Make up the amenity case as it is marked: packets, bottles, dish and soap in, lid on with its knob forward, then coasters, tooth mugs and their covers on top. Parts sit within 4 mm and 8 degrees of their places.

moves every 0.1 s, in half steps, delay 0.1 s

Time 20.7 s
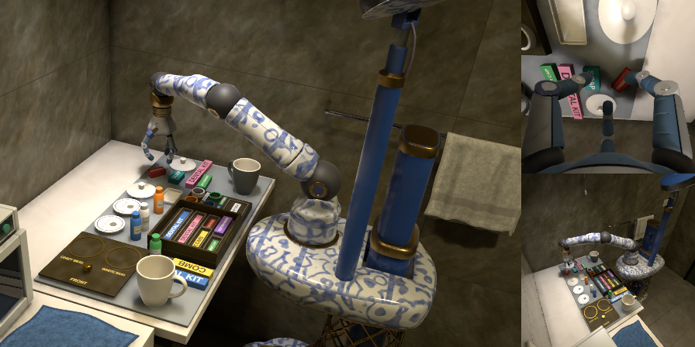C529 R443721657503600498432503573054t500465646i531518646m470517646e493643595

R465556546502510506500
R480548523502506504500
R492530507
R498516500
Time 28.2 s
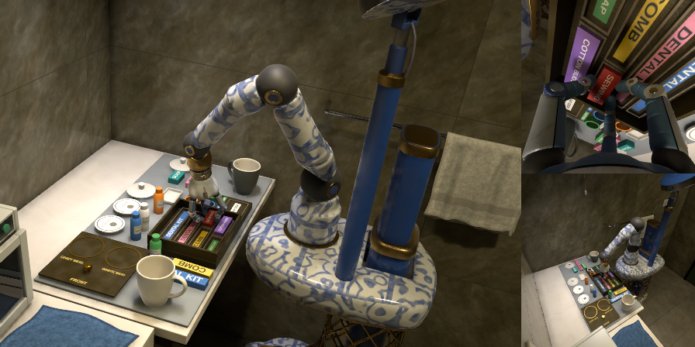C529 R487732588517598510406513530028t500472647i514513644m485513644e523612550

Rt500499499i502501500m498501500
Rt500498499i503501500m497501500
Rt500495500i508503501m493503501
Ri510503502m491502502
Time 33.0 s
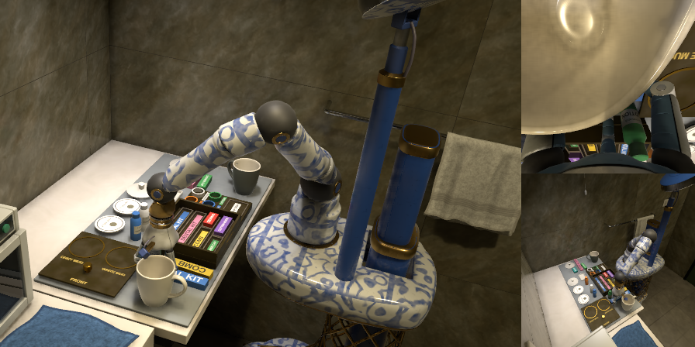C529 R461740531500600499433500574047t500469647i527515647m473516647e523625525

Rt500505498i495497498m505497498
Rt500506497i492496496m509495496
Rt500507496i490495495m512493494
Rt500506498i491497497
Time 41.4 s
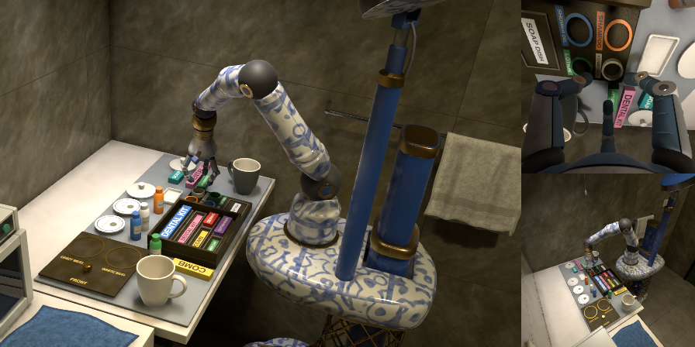C529 R480723632502600505428498569052t500466646i529517646m471517647e511617569

R517516579496554504500
R516530567498546504500
R510530539500526502500
R505524514500510502500e485518511
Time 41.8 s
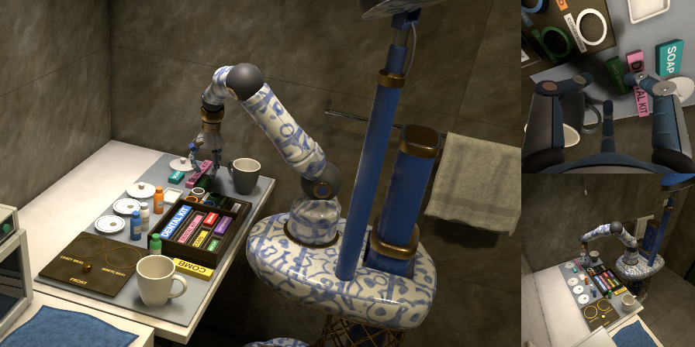C529 R483727649500600500461500592052t500466646i529517646m471517647e504624581

R502516500e490510499
R500508498e496504500
R500504500
R500502500
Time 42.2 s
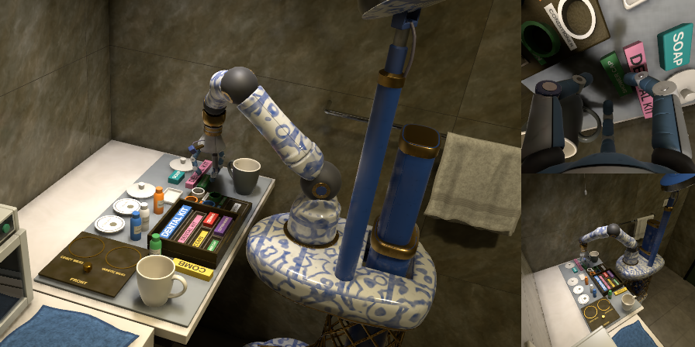C529 R484731651500600500465500594052t500466646i529517646m471517647e502627583

hold
hold
R498514500
R496528502502498500500
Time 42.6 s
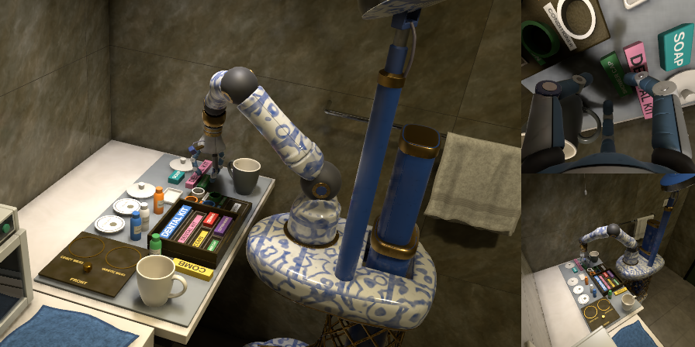C529 R484731651499600500465500594052t500466646i529517646m471517647e502627583

R496532502
R500526500
R504516500500496500500
R506506500500492500500
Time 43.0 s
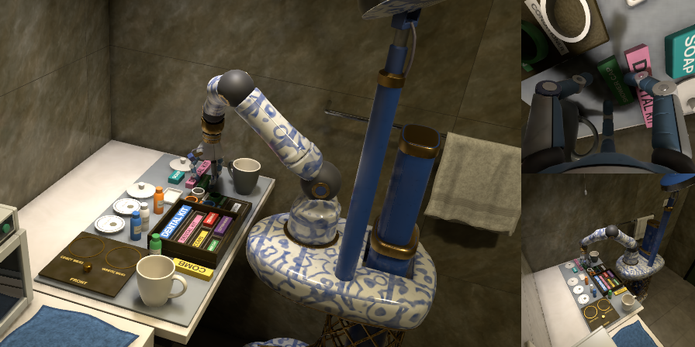C529 R483737651500600501464499593052t500466646i529517646m471517647e500630585

R506500500500492500500
R506500502500494500500
R502504502i500499500
R498508500
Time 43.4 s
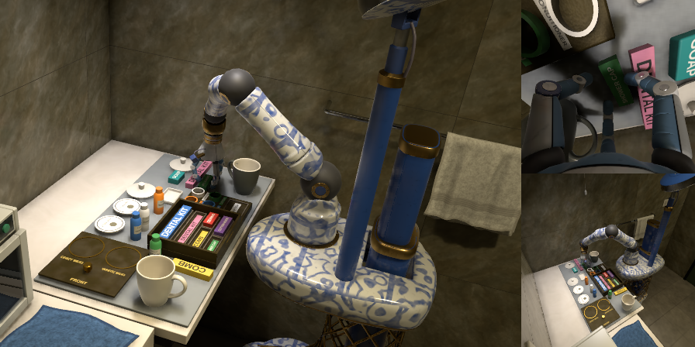C529 R484738651499600501459499591052t500466646i530518646m471517647e500629585

R498510500
R498506500t500502500i498499500m502499500
R502504500500498500500i498499500m503498499
R504502498t500505499i494497499m508496498
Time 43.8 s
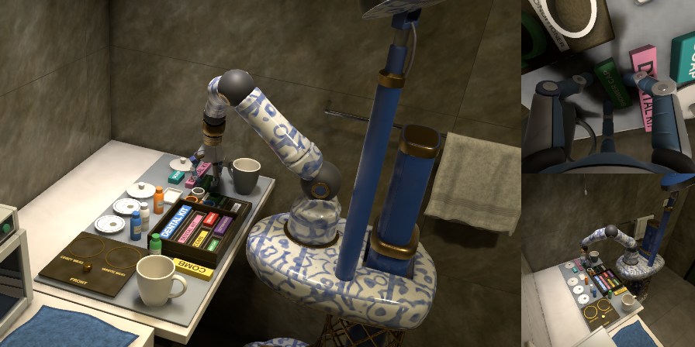C529 R484739651499600501459499591049t500467646i528516646m472516647e500630586

R506500500500494500500t500508498i490495497m511494496
R506500500500492500500t500508498i490495497m511494497
R506500500t500507498i491495497
Rm507497498
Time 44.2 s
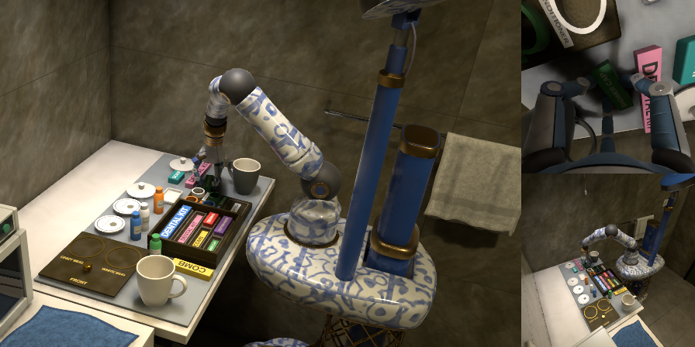C529 R485740651499600501455499589035t500474645i524514645m480510644e500629587

Rt500505499i490494497m507498498
hold
Rm506501499
Ri489494496
hold
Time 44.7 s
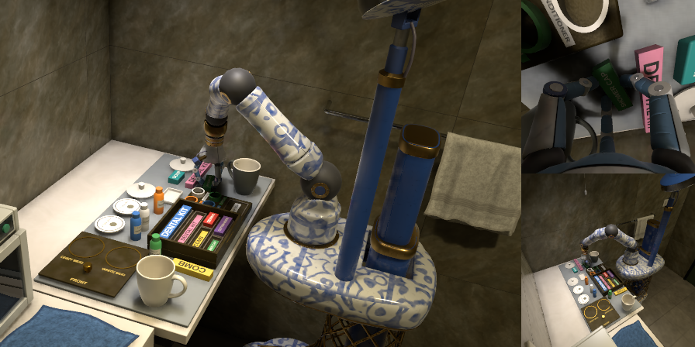C529 R486739651499600501455499589031t500476645i524514646m481507644e501629587

hold
R500476500m506502498
R500450498500498500500
R501426488500490500500i489493496
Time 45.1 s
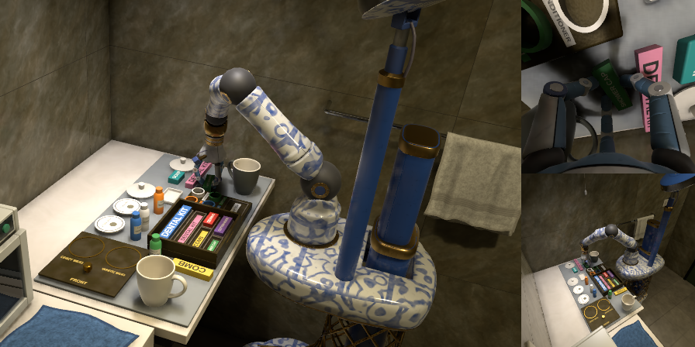C529 R486738651499600501455499589031t500477645i523514646m481508644e501628586

R499414478498478502500e540454467
R503424458498460502500
R504444440498444502500
R504464432496436504500
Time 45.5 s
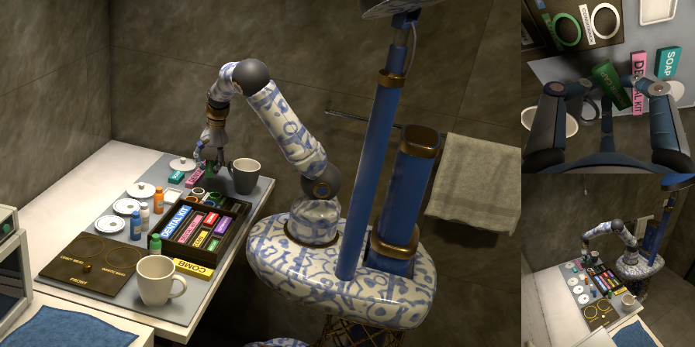C529 R486721646498600500441498581031t500477645i524514646m482508644e510618579

R504478430496434504500m506502498
R506490432496436502500
R506496430494436502500
R504500430494436502500m506503499
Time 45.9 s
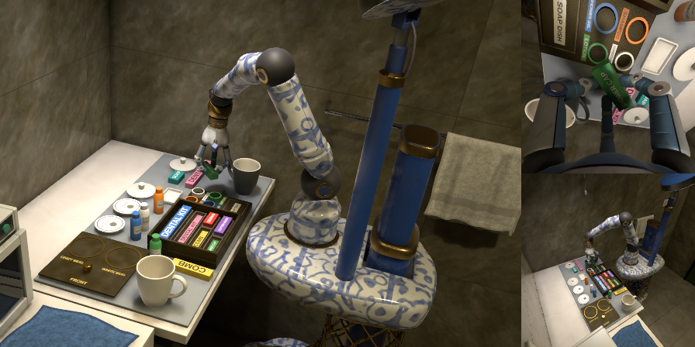C529 R487716631496600497410497544031t500477645i524513646m482508644e524609574

R504502432494436502500
R504502432494436502500
R504502434494436500500i490494496m505499498
R504504432494436500500e519494489
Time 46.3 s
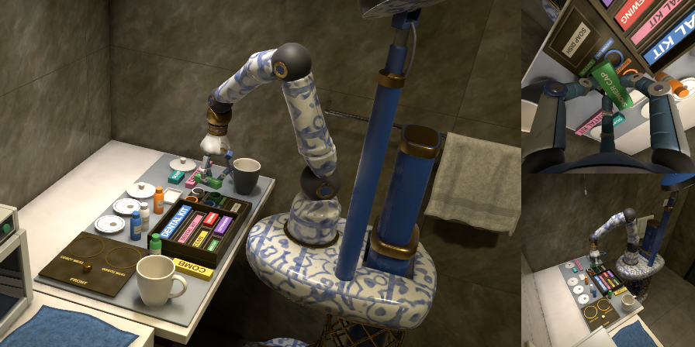C529 R488716616497600492400497498031t500477645i524514646m482509644e533605573

R504504432492436499500
R502502432492438497500
R504502432494438498500
R504502432494436498500
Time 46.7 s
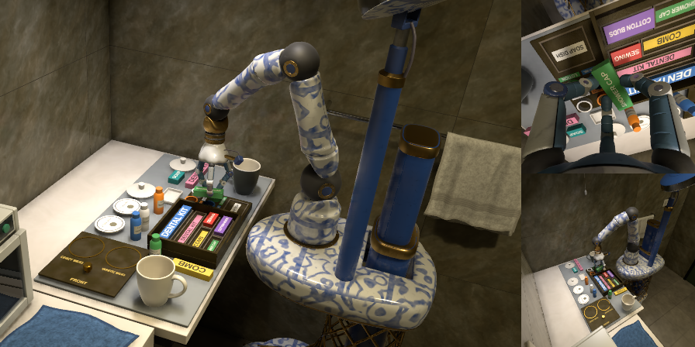C529 R488717602503599487412496452031t500477645i524514646m482508644e537604571

R504502432494436498500
R504504432494436496500
R504504432496436496500
R504502432496436496500m505501499
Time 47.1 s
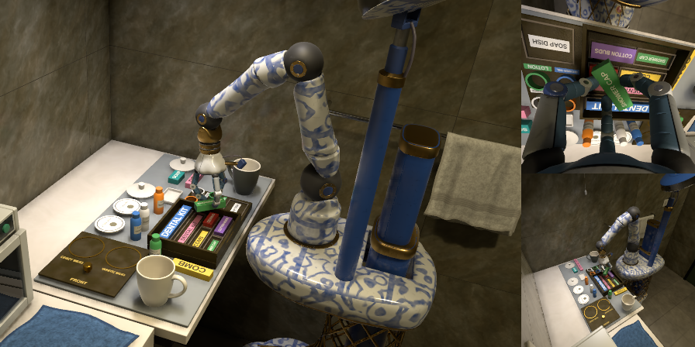C529 R489718587511599488445496417031t500477645i524514646m482508644e539603569

R504502432496436496500
R502504430496436494500
R502506432496440494500m506501498
R504520440498444496500
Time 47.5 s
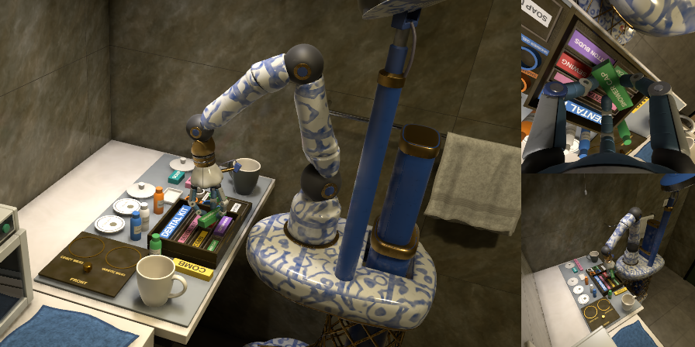C529 R490718572520598494490495401031t500477645i524514646m482508644e538603565

R503534450498454496500e474512466
R502534470498474498500
R501526490
R502516502
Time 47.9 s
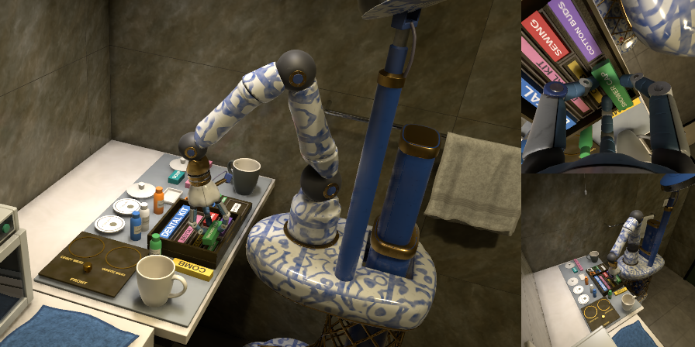C529 R491724561524597500523495403031t500477645i524514646m482508644e533606560

R500508502
R500504500500500500500
hold
hold
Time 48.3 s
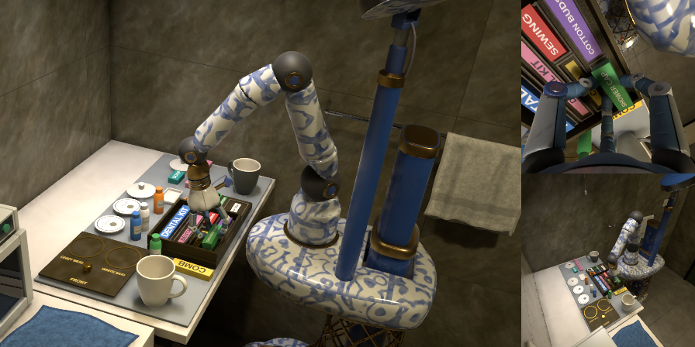C529 R491727561524597500523494403031t500477645i524514646m482508644e531606559

R500500500
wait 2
R500508502
R498516502498502498500
R498518502
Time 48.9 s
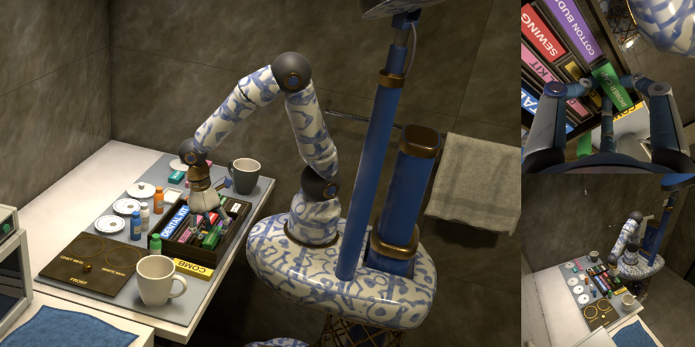C529 R491728562524597500523494403031t500477645i524514646m482508644e531607559

R498516502i490493496
R498512498
R496510496
R496508496i490494496m505502499
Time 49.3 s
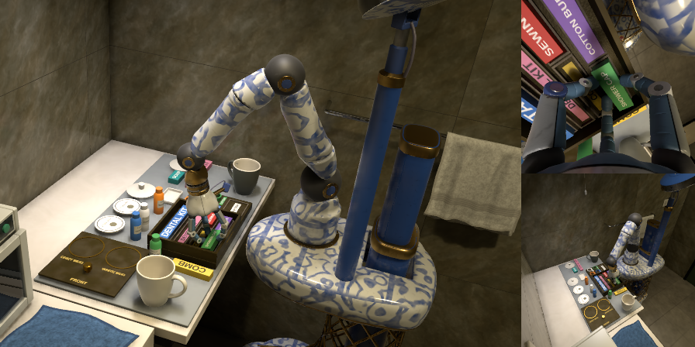C529 R490731561524597499522493403031t500477645i524513646m482508644e527608558

R496506498
R498504498i489495496m505500499
hold
hold
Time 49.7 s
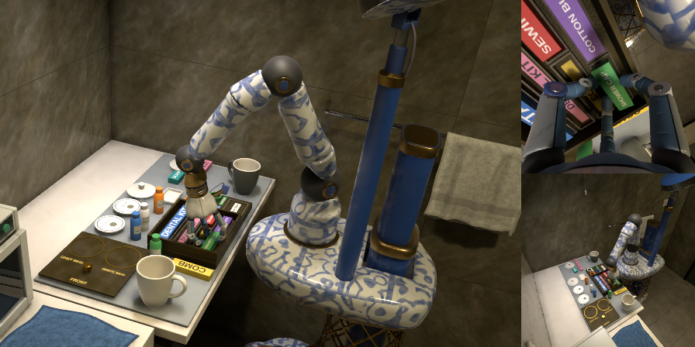C529 R490733561525597499522493403031t500477645i524513646m482508644e526609557

hold
Rt500502499i494497498m502500499
Rt500499500i499500500m500501500
Ri501501500m499501500
Rt500498500i501501500m498501500
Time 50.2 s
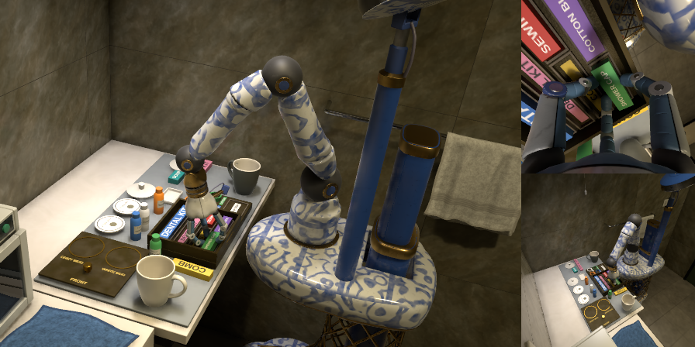C529 R490733561524597499522493403033t500476645i526513647m482507644e526609557

Rt500498500i501501499m498502500
Rt500497500i501501499m497502500
Rt500497500i502502500
Rt500499500i502501500
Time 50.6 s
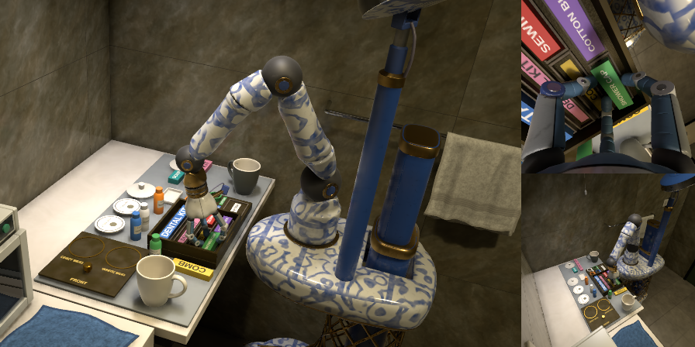C529 R490733561524597499522493403038t500473645i527515646m479509644e526609557

Rt500499500m498502500
hold
Ri502501501m498501501
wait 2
R500486500
R500470500i502502501
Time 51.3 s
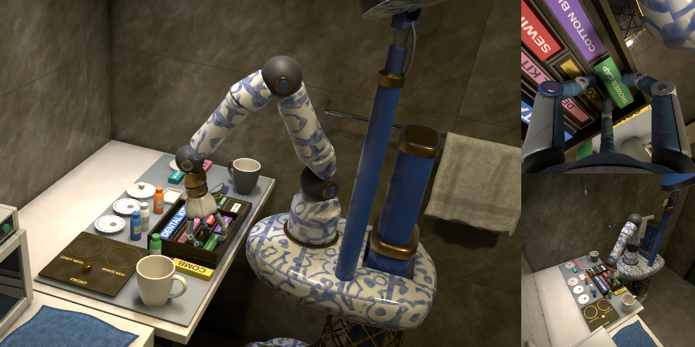C529 R490733561524597499522493403042t500472645i528515646m476511645e526609557

R499450492500504502500t500499501i500501500m498502500
R493438480502510504500t500495501i501501500m495505501
R485446453501524510500t500489502i506504500m490508502
R475468428503536516500t500485501i511506500m486510501
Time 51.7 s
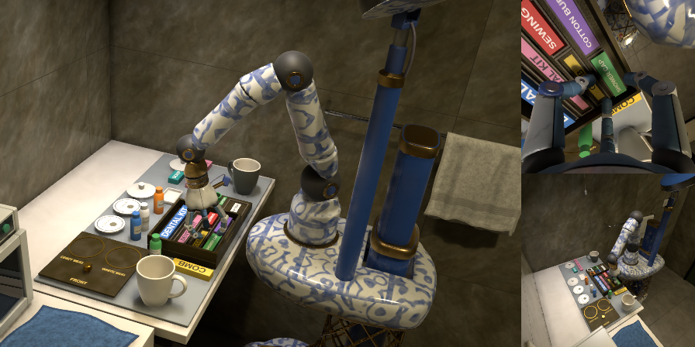C529 R489723559523597498519494402045t500470646i529516647m474513645e533606560

R470490412505544518500t500482501i514508500m484510501
R470504408505546518500t500482500i515509500m483510500
R472518410505544516500t500482500i516510500m484510500
R471530416505540516500t500486500i513508500m487508500e487516445
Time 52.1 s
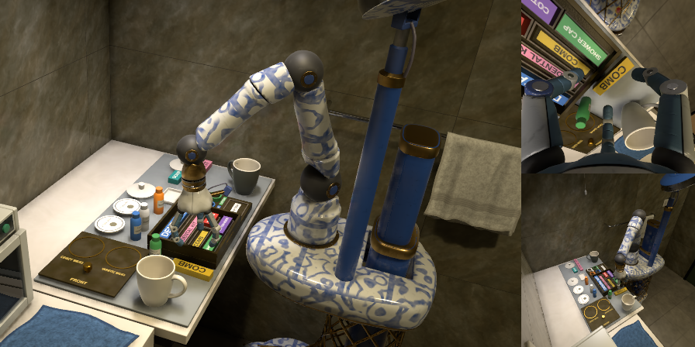C529 R483719541509600497489498401084t500449647i543524647m457524647e538605556

R478548436505532512500
R486558461503520508500
R495548484502510504500
R498528496
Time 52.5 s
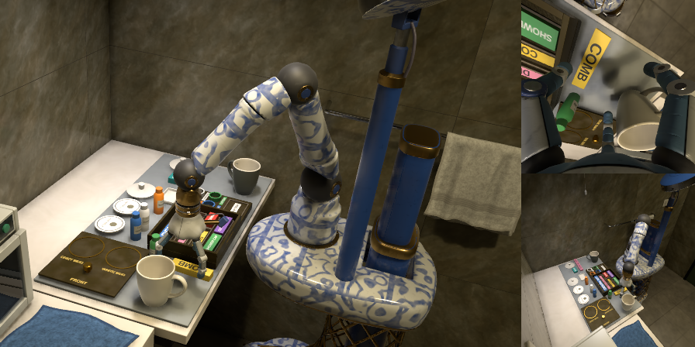C529 R477728527500600500466500406112t500436647i555532647m445532647e533609545

R500514500
R502508502
R502506502
hold
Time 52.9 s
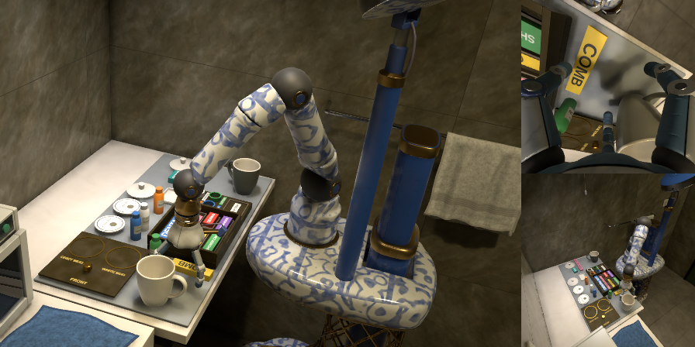C529 R477733527500600500465500406113t500436647i556532647m444532647e531611543

hold
hold
R502506506500498502500
R503514510
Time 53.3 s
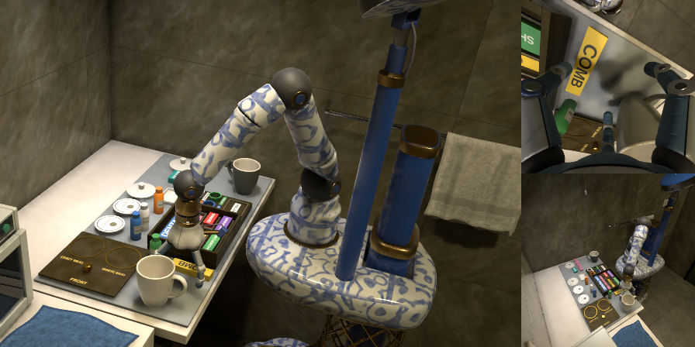C529 R477733527500600500465500406113t500436647i556532647m444532647e530611543

R501518508
R500520502
R500522500
R502520500
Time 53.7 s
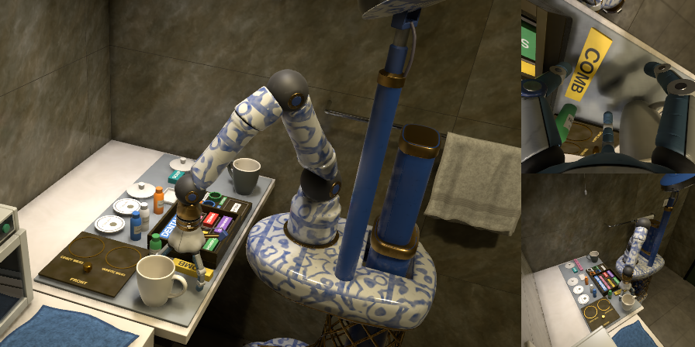C529 R478737528499600500466500406113t500436647i556532647m444532647e529612542

R502512500
hold
hold
Rt500503500i499499500m502499500
Rt500509500i494496500m507496500
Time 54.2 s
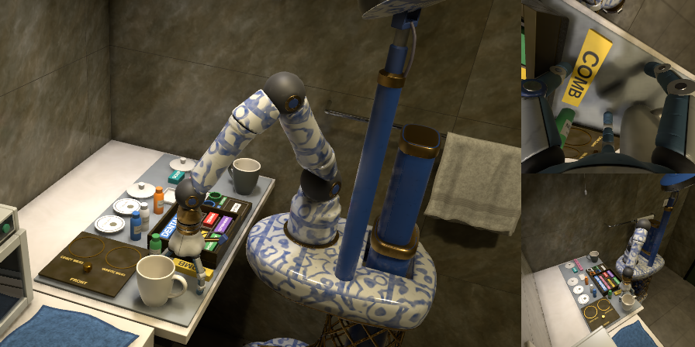C529 R478740528499600500466500406113t500436647i556532647m444532647e527613541

Rt500512500i491495500m510494500
Ri490495500m510494500
Rt500505500i490495500m510494500
Rt500503500i490494500m510494500
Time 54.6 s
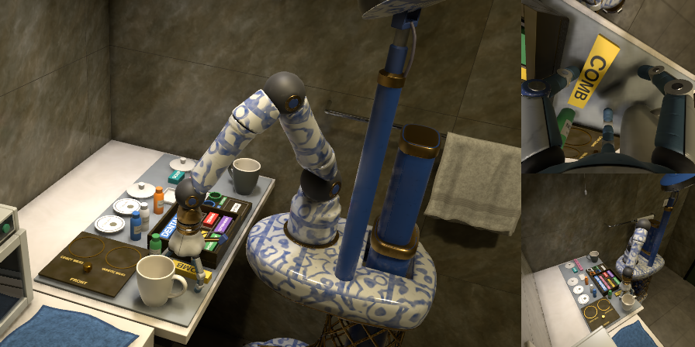C529 R478740528499600500466500406090t500447647i546527647m455526647e527613541

Rt500504500i491495500m504498500
Rt500506500i496497500m504498500
Rt500504500i497498500m503498500
Rt500505500
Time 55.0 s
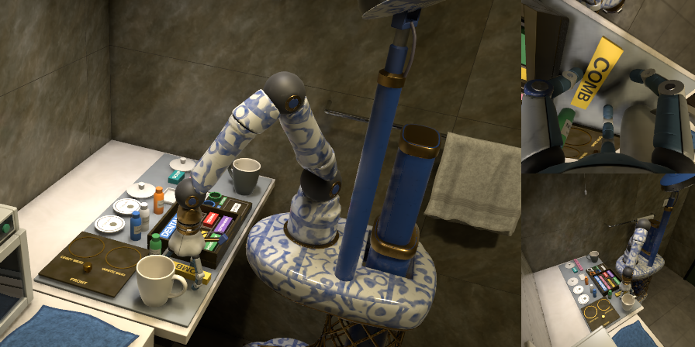C529 R478740528499600500466500406074t500453647i538522647m461522647e527613541

Rt500502500m501500500
Rt500504499i494497499m505497499
Ri498499500m502499500
Rt500508500i494496500m507496500
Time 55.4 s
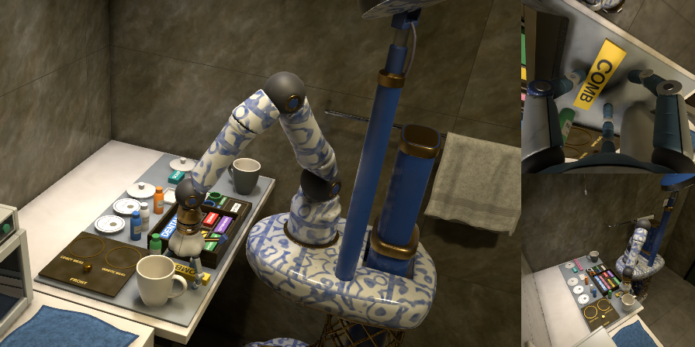C529 R478740528499600500466500406066t500457647i534520647m465520647e527613541

Rt500512500i491495500m510494500
Rt500512500i489494500m511494500
Rt500512500i489494500m511494500
Rt500512500i494496500m506497500
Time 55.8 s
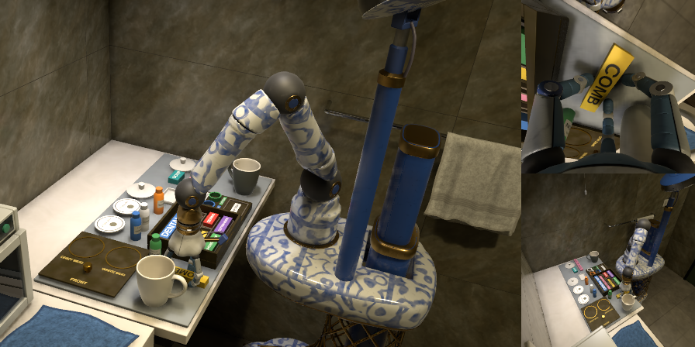C529 R478740528499600500466500406043t500469646i525515647m475514647e527613541

Rt500502500i495497500m505497500
Rt500502499i497497499m503497499
Rt500505497i493494496m507494496
Rt500510496i490493495m509493495
